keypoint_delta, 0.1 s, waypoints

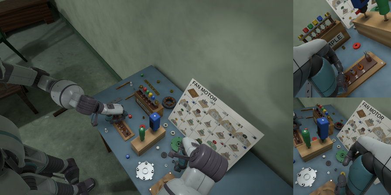R 115 771 279, -29 95 -11, 30 20 93, 15, tips 24 33 133, 26 83 135, 8 54 93. L -182 954 580, 5 100 4, -89 6 -44, 0, tips 24 -44 133, 27 -71 135, 9 -54 87. Base. Camera 999, -1 79 62, 100 2 0

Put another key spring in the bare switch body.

R500499498499501498502502506t500499500i500500500m501500500 L500506500496500498504500502t500498499i500502499m500500500 B500500500
